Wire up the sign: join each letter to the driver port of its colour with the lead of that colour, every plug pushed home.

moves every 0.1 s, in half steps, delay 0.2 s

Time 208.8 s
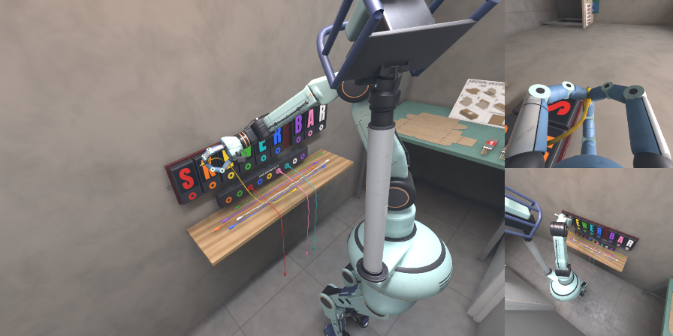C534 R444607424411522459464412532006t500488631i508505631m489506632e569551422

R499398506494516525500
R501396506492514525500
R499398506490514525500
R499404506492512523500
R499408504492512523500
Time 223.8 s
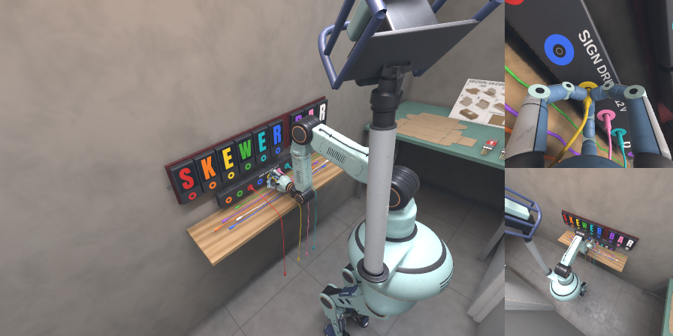C534 R504698514438506578566450556007t500488631i508505631m489506631e542607467

hold
hold
hold
hold
hold
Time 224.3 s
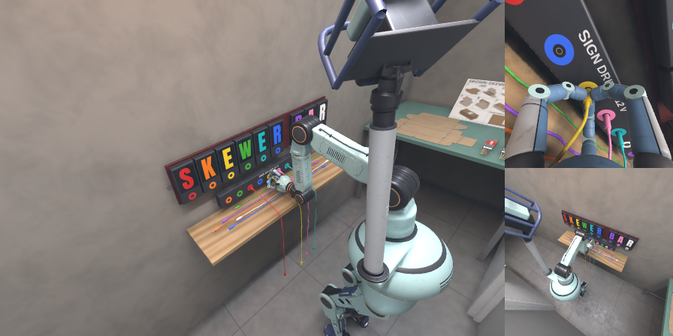C534 R504698514438506578566450556007t500488631i508505631m489506631e542607467

hold
hold
hold
hold
hold
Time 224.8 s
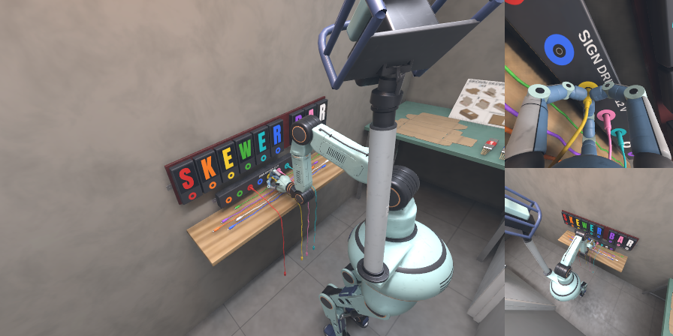C534 R504698514438506578566450556007t500488631i508505631m489506631e542607467

hold
hold
R492500509
R500500500
R500500498
